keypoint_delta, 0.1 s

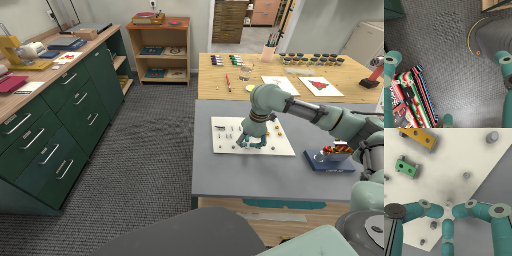R 232 531 432, 0 100 0, -4 0 -100, 14, tips 0 -16 132, 13 8 133, -13 7 132. L -518 169 77, 0 100 0, 95 0 31, 142, tips 0 82 147, 71 -41 147, -71 -41 147. Base. Head -18 45. Camera 566, 0 71 70, 100 0 0

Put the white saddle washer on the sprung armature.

R501502500500501504499500495t500500500i500500500m500500500 L500500500500500500500500500 B500500500 E501500
